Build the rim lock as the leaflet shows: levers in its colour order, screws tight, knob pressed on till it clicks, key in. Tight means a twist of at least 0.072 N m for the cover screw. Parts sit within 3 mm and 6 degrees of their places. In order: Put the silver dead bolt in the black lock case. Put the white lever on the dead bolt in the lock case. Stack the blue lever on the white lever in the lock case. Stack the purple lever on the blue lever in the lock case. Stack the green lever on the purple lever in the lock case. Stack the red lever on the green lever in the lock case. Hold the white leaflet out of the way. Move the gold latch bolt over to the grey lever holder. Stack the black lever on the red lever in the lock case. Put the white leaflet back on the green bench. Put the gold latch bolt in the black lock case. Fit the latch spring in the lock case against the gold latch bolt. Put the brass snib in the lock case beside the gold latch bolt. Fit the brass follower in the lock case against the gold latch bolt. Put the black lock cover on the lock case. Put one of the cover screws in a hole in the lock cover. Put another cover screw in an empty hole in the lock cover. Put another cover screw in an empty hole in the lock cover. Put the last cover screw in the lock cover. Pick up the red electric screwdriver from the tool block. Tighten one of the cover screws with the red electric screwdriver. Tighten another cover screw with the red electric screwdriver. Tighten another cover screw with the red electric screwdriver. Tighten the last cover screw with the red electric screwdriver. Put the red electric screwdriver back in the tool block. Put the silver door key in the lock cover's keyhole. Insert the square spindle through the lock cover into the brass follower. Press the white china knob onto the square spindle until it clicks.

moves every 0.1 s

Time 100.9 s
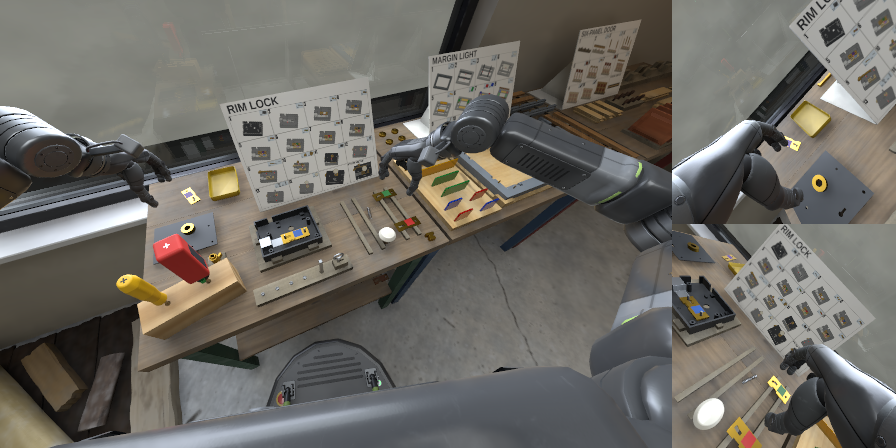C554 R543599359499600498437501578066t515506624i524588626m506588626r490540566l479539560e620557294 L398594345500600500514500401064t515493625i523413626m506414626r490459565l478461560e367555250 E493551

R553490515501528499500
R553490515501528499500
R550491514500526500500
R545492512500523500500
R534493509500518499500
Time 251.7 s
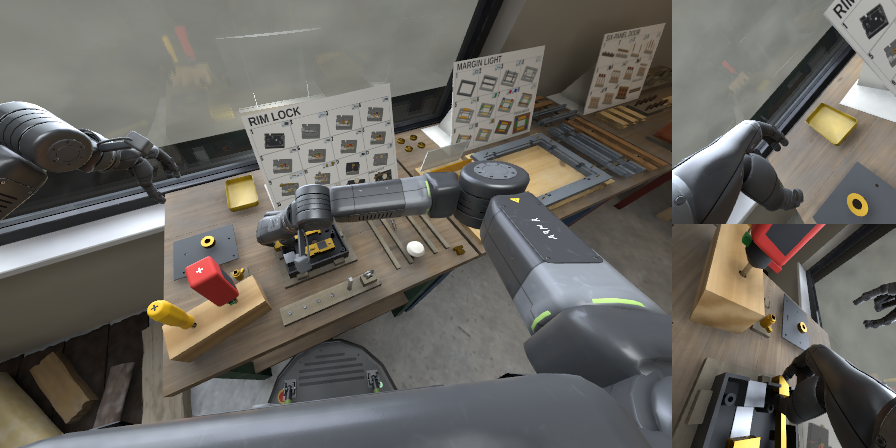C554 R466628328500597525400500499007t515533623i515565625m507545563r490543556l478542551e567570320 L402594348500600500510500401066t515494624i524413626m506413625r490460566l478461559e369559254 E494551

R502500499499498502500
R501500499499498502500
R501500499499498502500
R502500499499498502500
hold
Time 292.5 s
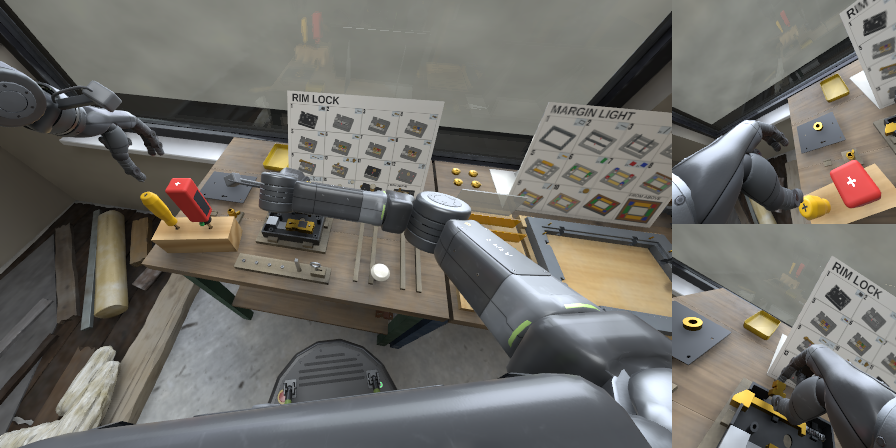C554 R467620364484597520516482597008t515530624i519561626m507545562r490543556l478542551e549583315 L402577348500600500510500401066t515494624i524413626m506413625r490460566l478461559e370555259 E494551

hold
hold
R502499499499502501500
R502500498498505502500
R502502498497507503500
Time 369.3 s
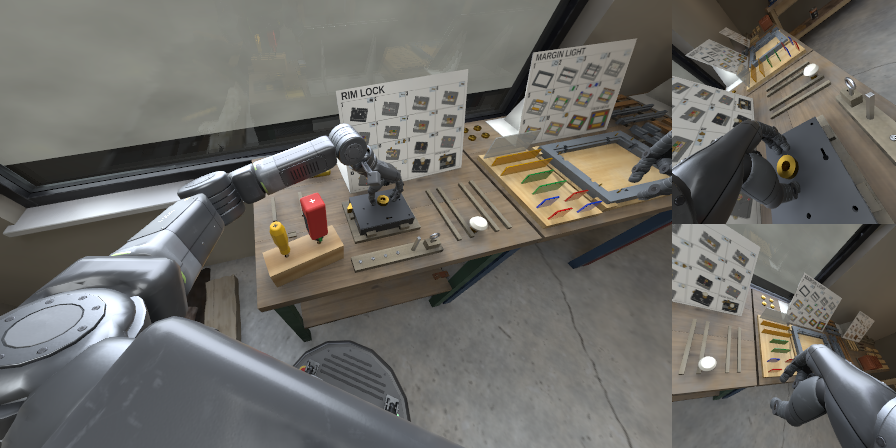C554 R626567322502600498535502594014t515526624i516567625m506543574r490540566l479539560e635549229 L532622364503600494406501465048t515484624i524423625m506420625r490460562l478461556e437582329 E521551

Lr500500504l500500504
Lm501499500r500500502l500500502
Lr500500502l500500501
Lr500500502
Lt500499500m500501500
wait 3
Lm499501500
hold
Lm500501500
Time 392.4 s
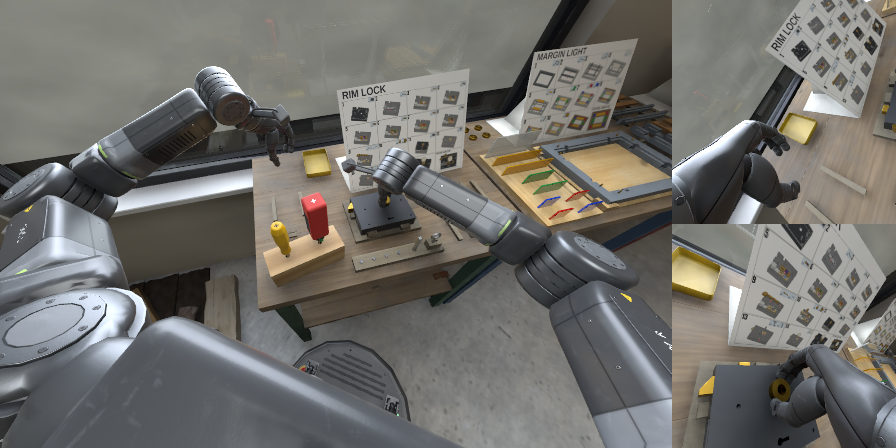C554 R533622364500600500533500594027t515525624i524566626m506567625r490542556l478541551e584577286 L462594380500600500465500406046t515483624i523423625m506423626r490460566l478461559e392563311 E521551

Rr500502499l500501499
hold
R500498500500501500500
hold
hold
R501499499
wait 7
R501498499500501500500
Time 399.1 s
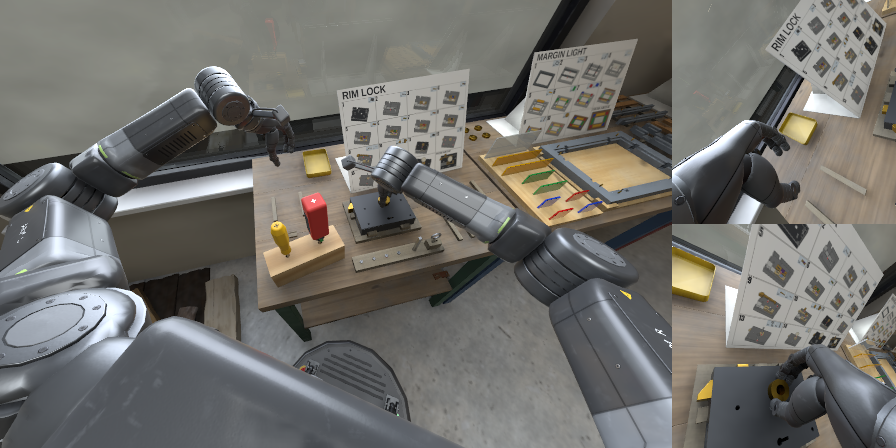C554 R533622364499600500536500593026t515525624i524566625m506566625r490540559l479540554e584576287 L462594380500600500465500406046t515483624i523423625m506423626r490460566l478461559e392563311 E521551

Rr500501497l500500498
hold
Rl500501498
Rr499501499
hold
hold
Rt501514496r500501499
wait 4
R501500499
hold
hold
R501499499500499500500
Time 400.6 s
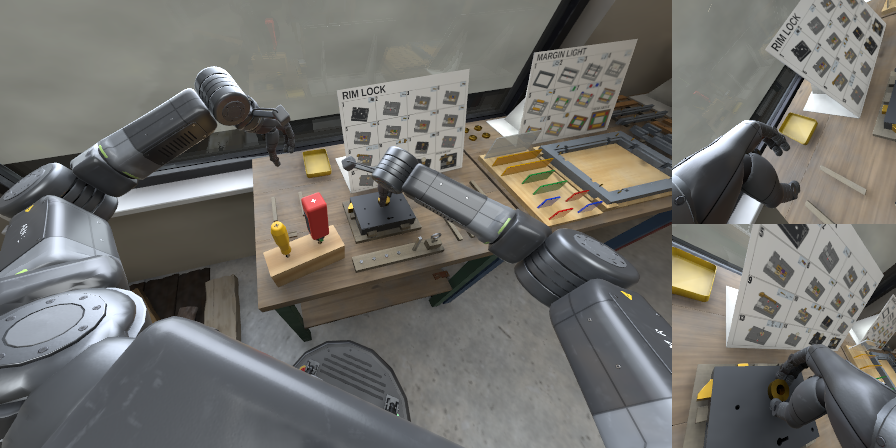C554 R533622364499600500536500593026t515525624i524566625m506566625r490543556l478541551e584576287 L463594380500600500465500406046t515483624i523423625m506423626r490460566l478461559e392563311 E521551

R501499499500498500500
R501498499500498500500
R501498499500498500500
Rt499514497m500495498
R501499499
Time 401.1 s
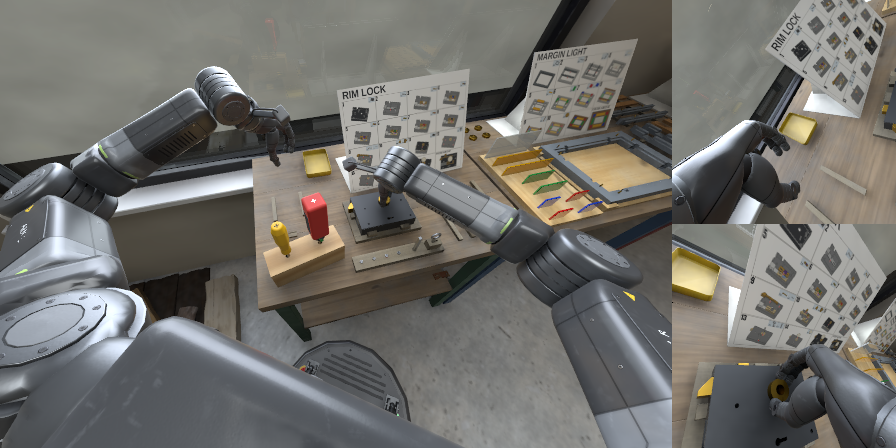C554 R533622364500600500533500594026t516525624i524566625m506565625r490543556l478541551e585576286 L463594380500600500465500406046t515483624i523423625m506423626r490460566l478461559e392563311 E521551

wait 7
Rt499507498i499496499m500498499
Rt501500500i500499500m500499500
Rt500499500i500501500m500501500
Rt500499500i500502500m500502500
Rt500498500i500502500m500503500
Rt500498500i500503500m500503500
Rt500494500i500507500m500507500r500500503l500500502
Rt499497500r500499504l500499503
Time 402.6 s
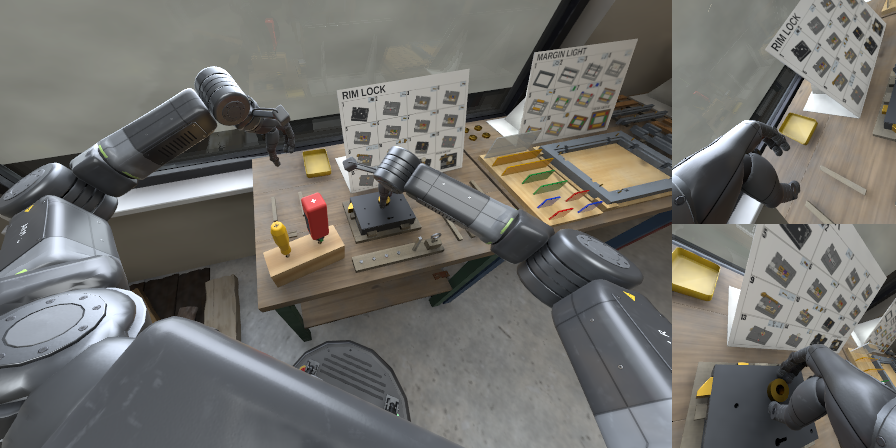C554 R534622364500600500533500594039t516519624i524573626m506572625r490542558l478541552e585576286 L462594380500600500465500406046t515483624i523423625m506423626r490460566l478461559e392563311 E521551

Rr500498507l501498506
hold
Rr500500503l500500503
Rr500500502l500500502
Rr500500502l500500502
hold
Rr500500501
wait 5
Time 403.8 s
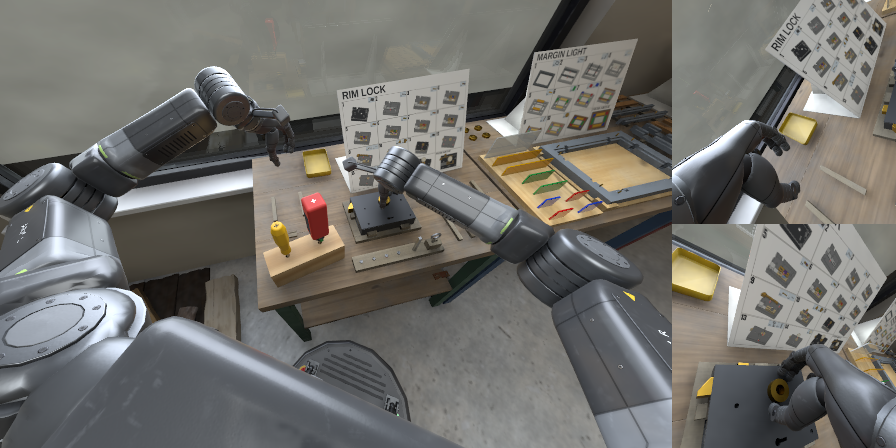C554 R533622364500600500533500594041t515519624i524575626m506575625r490541566l478539559e585576286 L462594380500600500465500406046t515483624i523423625m506423626r490460566l478461559e392563311 E521551

R501495499t500498500i500502500m500503500
R501491499
R501483499m500502500
R500478498
R501474499
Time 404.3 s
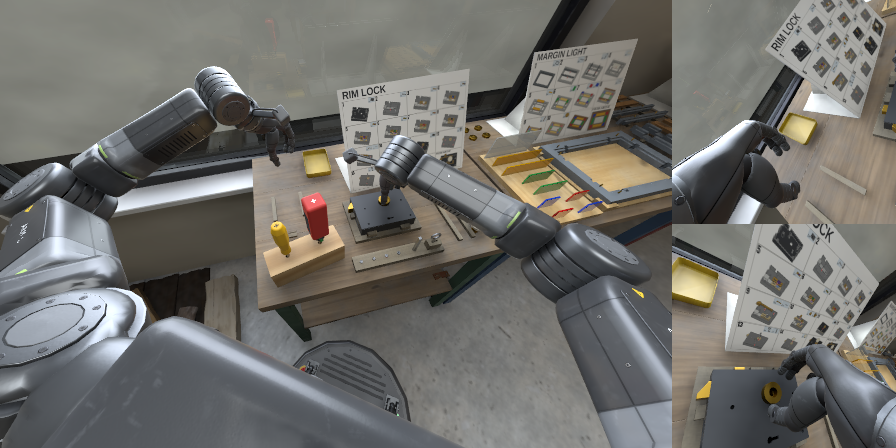C554 R533615364499600500533500594045t515517624i524577626m506577625r490541566l478539559e585574287 L462594380500600500465500406046t515483624i523423625m506423626r490460566l478461559e392563311 E521551

R501475499
R500481499
R500487499
hold
hold
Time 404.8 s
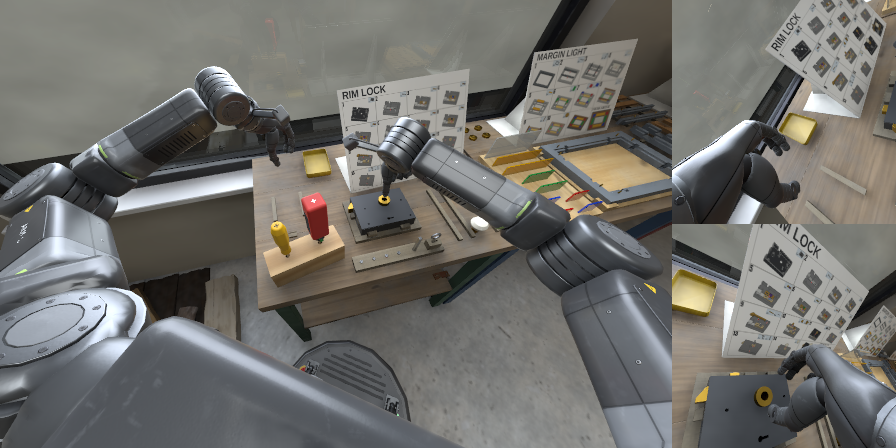C554 R534608364500600500533500594045t515517624i524577626m506577625r490541566l478539559e585570288 L462595380500600500465500406046t515483624i523423625m506423626r490460566l478461559e392563311 E521551

hold
Rt500499500i499502500m500499500
Rt500493501i498509501m499490497
Rt500483501i495519501m499475480
Rt500476500i494523499m500469460
Rt501479498i494518497m501481461
Ri496509497m501492476
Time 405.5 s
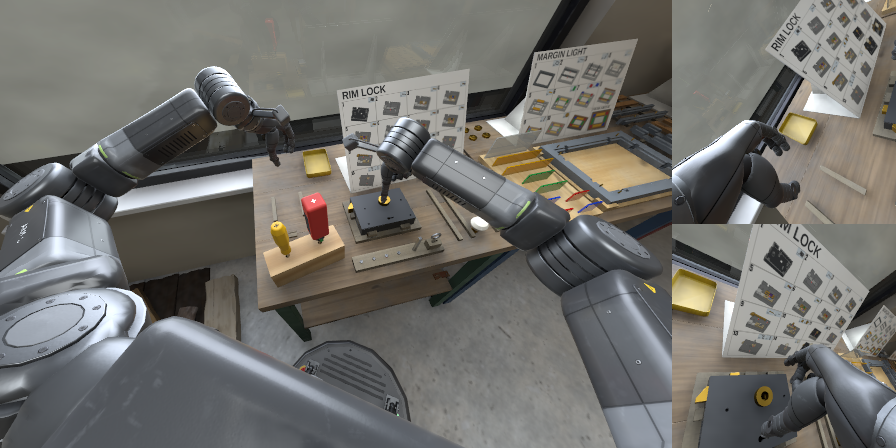C554 R534608364500600500533500594066t515493624i517603625m506545587r490541566l478539559e585570288 L462594380500600500465500406046t515483624i523423625m506423626r490460566l478461559e392563311 E521551

Rm501499489
Rm500499494
Rt500499500m500500496
R500499496500499499500t500505501i500495500
R498500491500497500500t500511501i500489500
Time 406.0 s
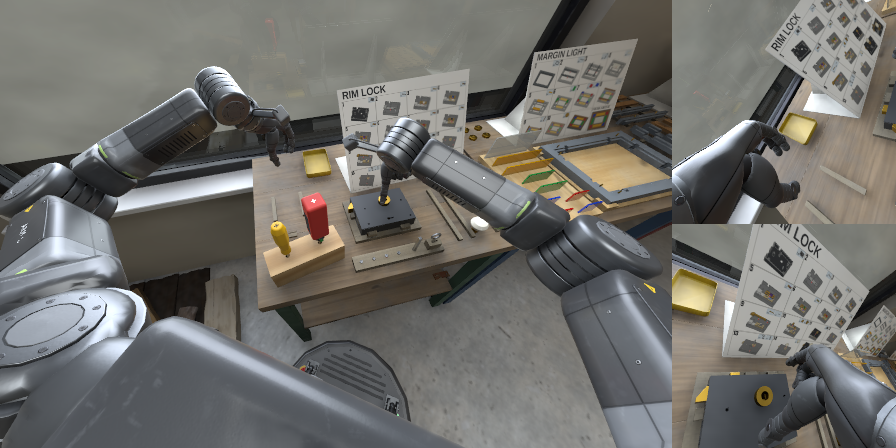C554 R533608364500600500533500595068t515489623i515600625m506543574r490541566l478539559e585570288 L462595380500600500465500406046t515483624i523423625m506423626r490460566l478461559e392563311 E521551

R494503483500494500500t500514501i500490500e508502496
R490506474500491500500i500494497e512505493 Le500496499
R486509464500488500500t500505499i500493490e514508490
R483511457500485500500t500502497i501488482
R482512452500483500500t500506492i501490485
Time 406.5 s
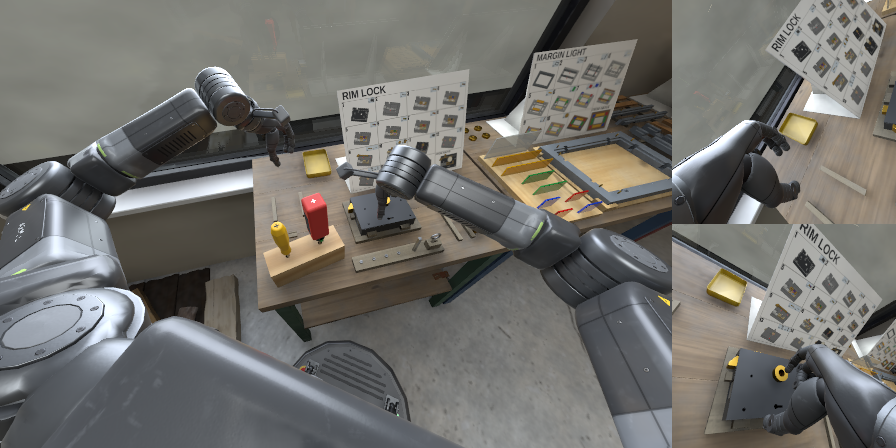C554 R527612349500600500515500599044t516504624i516581615m506543574r490541566l478539559e592574284 L463595380500600500465500406046t515483624i523423625m506423626r490460566l478461559e392562311 E521551

R481512451500482500500t500511484i501491492
R481513452499482500500t500510485i501490499
R481514453499482500500t500510490i501488500e509509490
R484515458499485500500t501510496i500495500e507508491
R488515467500488500500t501510499i500496500e505509492
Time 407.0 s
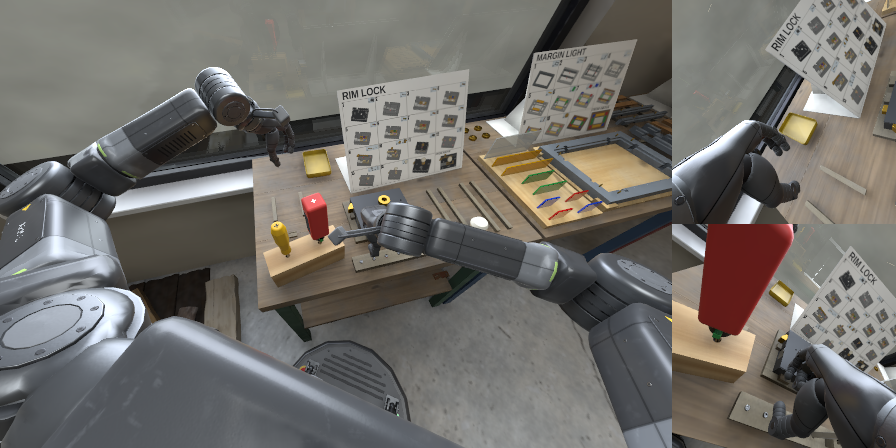C554 R518620326501600500484500599019t516520607i517566608m506543574r490541566l478539559e598580278 L462595380500600500465500406046t515483624i523423625m506423626r490460566l478461559e392562311 E521551

R491515477500492501500t501509499
R495514486500495501500t501507500
R498512493t500497499i501496499
R500508497500499500500t500497500i500499500
R500504499t500501500
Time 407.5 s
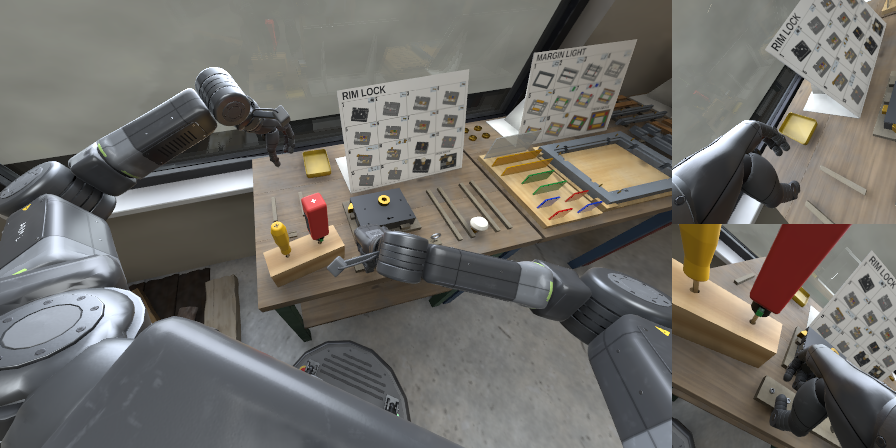C554 R515627319500600500476500597012t517526606i518563608m506543574r490541566l478539559e598584275 L462595380500600500465500406046t515483624i523423625m506423626r490460566l478461559e392562311 E521551

hold
Rt500501500i500499500
Rt500502498i500496498m500500499r500500499l501500499
Rt500501500i500500499m500501500r500500501l501500500
Ri500501500m500500501
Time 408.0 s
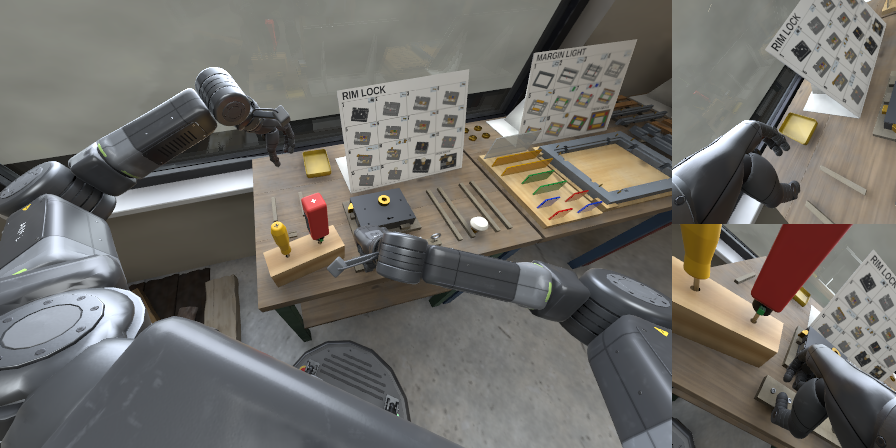C554 R515627319500600500476500597008t517530606i518562607m506544574r490541566l479539559e598584275 L462595380500600500465500406046t515483624i523423625m506423626r490460566l478461559e392562311 E521551

Rm500500501
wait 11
R501500499
R501502499
R501504498
R500504498
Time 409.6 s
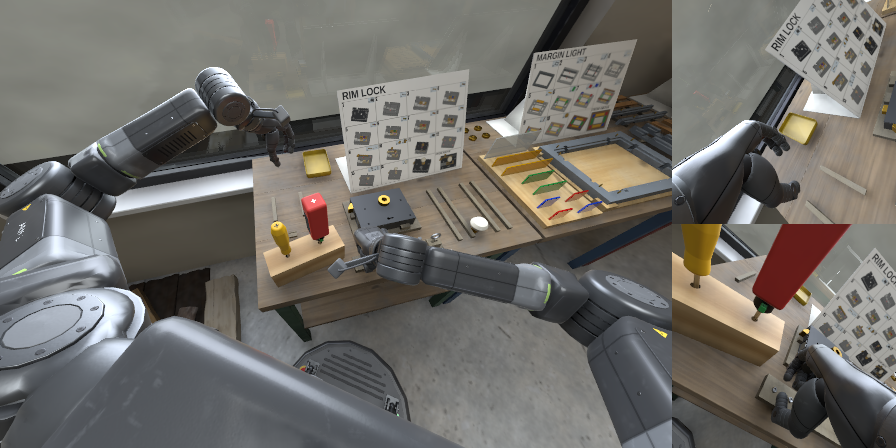C554 R515628319500600500476500597008t517530607i518563607m506543574r490541566l479539559e598585274 L462595380500600500465500406046t515483624i523423625m506423626r490460566l478461559e392562311 E521551

R500505499500500500500
R500505499
R501505499
R501505499
R501505499
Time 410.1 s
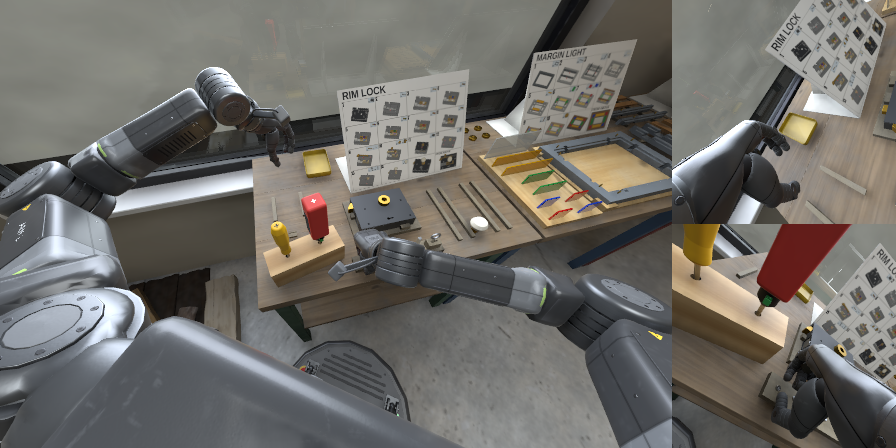C554 R515632319500600500476500597008t517530607i518563607m506543574r490541566l479539559e598587273 L462595380500600500465500406046t515483624i523423625m506423626r490460566l478461559e392562311 E521551

R500505499
R500505499
R500505499
R500505499
R501505499
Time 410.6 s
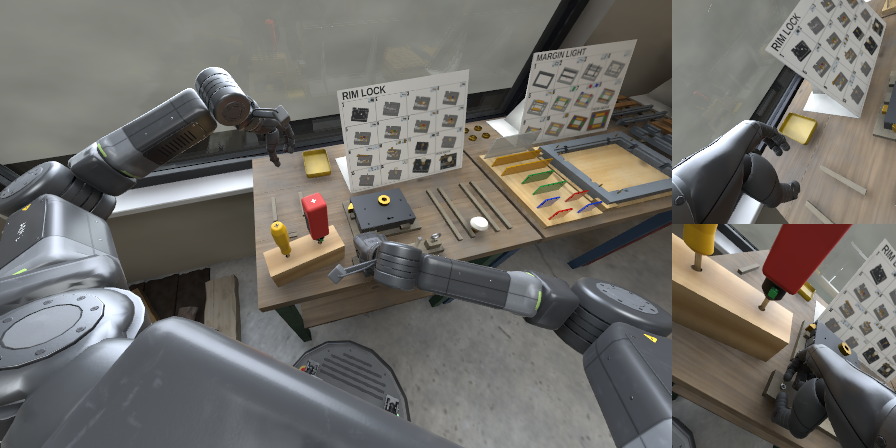C554 R515635319500600500476500597008t517530606i518563607m506543574r490541566l479539559e598588273 L462595380500600500465500406046t515483624i523423625m506423626r490460566l478461559e392562311 E521551

R501505499
R501499499
hold
Ri499501501
hold
Ri500501501
hold
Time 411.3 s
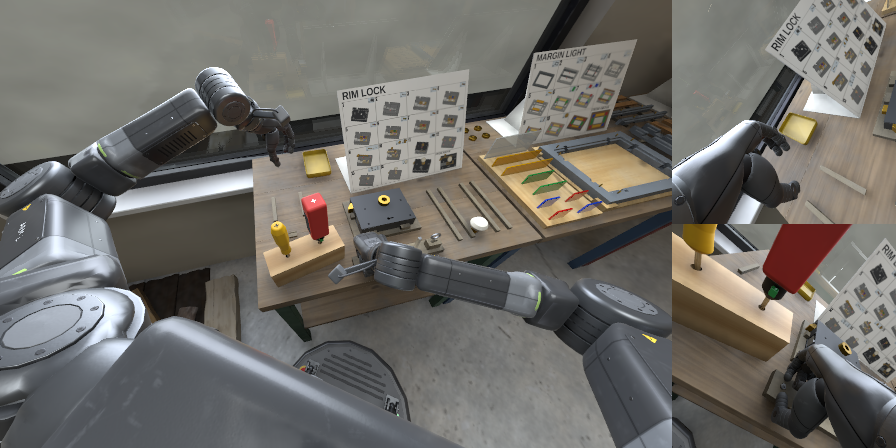C554 R515635319500600500476500597008t517530606i518563608m506543574r490541566l479539559e598588272 L462595380500600500465500406046t515483624i523423625m506423626r490460566l478461559e392562311 E521551

Rt500503500i500498501
Rt500505500i500495500
hold
Rt500503500i500495500
Ri500495500
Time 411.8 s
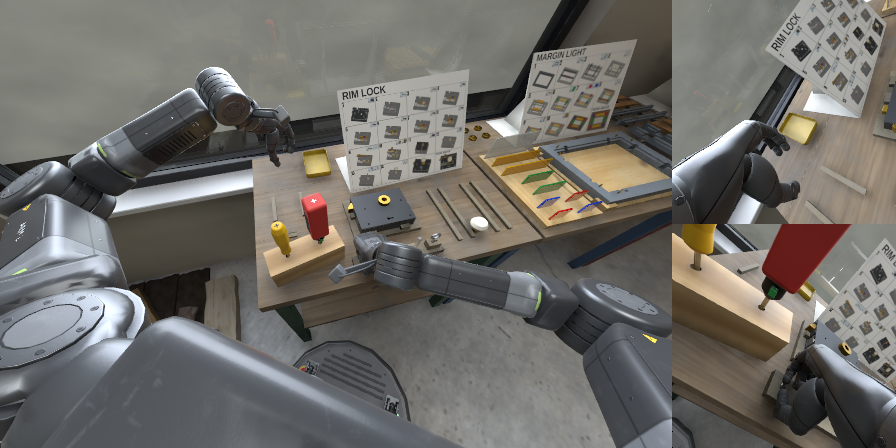C554 R515635319500600500476500597000t517535607i518558608m506543574r490541566l479539559e598588272 L462595380500600500465500406046t515483624i523423625m506423626r490460566l478461559e392562311 E521551

Rt500502500
Rt500502500i500495500
Rt500501500i500501500
Rt501500499i501498499m500500499r500500499
Rt501502498i501496498m500500497r500500497l500500497
hold
